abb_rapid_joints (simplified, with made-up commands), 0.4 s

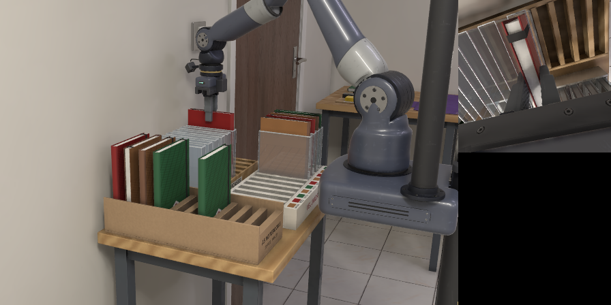R joints 13 45 72 0 63 -13, 569 -120 207, 0 0 -100, 0 -100 0, 17. Torso joints 541. Base. Camera -142 1338 564, 39 -88 -28, -91 -41 2
MoveAbsJ [13.3,44.9,71.9,0.1,63.3,-13.1], v10, fine, tool0;
g_MoveTo 16.9;
Set_torso [541.5];
Set_base [0.0,0.0,0.0];

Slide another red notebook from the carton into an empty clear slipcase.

MoveAbsJ [13.3,45.8,72.1,0.1,62.3,-13.1], v30, fine, tool0;
g_MoveTo 30.9;
Set_base [0.0,0.1,0.0];
